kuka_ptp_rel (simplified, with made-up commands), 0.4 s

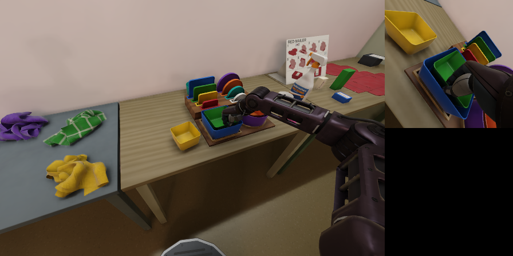R joints 83 54 -87 91 80 -54 7, 568 -216 80, -5 -5 -100, 86 50 -7, 1, tips 13 34 105, 14 48 105, 4 48 104, -10 44 103, -23 45 92. Torso joints 575. Base. Head -6 45. Camera 132 -11 518, 70 -7 -71, -11 -99 0

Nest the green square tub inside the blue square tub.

PTP_REL {A1 -0.03, A2 -0.01, A3 -0.02, A4 0.09, A5 -0.10, A6 0.02, A7 0.13}
GRIP(5.9)
SET_thumb({thumb_x -0.5, thumb_y 1.0, thumb_z 0.1})
SET_index({index_x -0.4, index_y 3.0, index_z 0.0})
SET_middle({middle_x 0.5, middle_y 6.2, middle_z -0.1})
SET_ring({ring_x -1.3, ring_y 8.9, ring_z 2.5})
SET_little({little_x 0.0, little_y 7.1, little_z 0.9})
